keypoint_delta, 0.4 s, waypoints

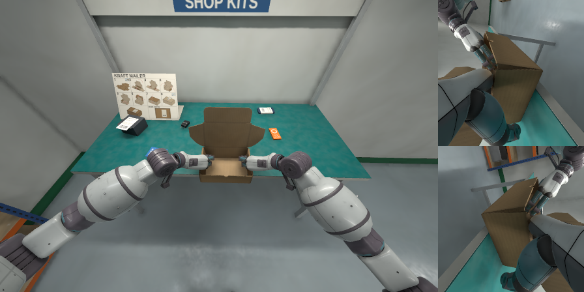R 171 612 452, 3 69 72, -100 3 1, 42, tips 21 28 153, 30 90 154, 6 90 155. L -96 609 457, -1 68 73, -100 -4 3, 37, tips 22 -33 152, 30 -93 155, 6 -89 155. Base. Head 0 48. Camera 1454, 0 74 67, 100 0 0

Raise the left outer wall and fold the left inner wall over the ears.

R499501553487500500515499500t500500500i500494500m500497499 L494500554509501500491500500t499506501i500508500m500501500 B500500500 E500499
